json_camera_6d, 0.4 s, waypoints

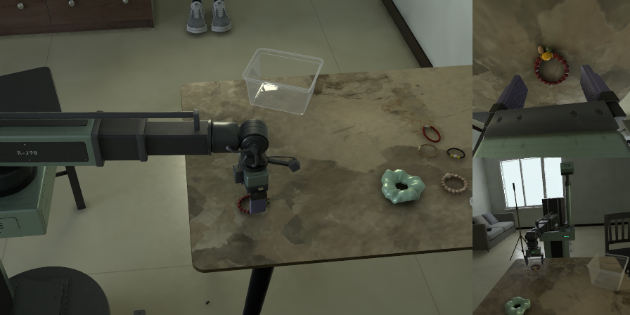R 42 90 1551, 0 74 67, 21 65 -73, 94. Base. Camera 1144, 0 -74 -67
{"arm": {"position": [0.042, 0.090, 1.551], "rotation": [0.978, -0.144, 0.154, 0.211, 0.652, -0.728], "gripper": 0.094}, "base": [0.000, 0.000, 0.000]}

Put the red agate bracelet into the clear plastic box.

{"arm": {"position": [0.042, 0.111, 1.570], "rotation": [0.978, -0.144, 0.154, 0.211, 0.652, -0.728], "gripper": 0.094}, "base": [0.000, 0.000, 0.000]}
